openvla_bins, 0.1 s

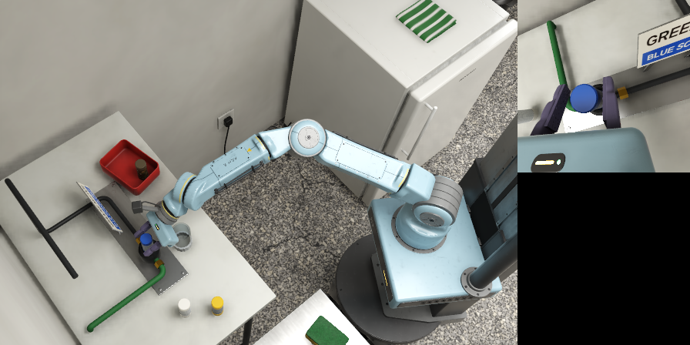R -314 166 1575, -74 61 29, -49 -78 40, 48. Base. Camera 1583, 5 -49 -87

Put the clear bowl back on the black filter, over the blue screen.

137 120 123 127 134 138 171 128 128 128
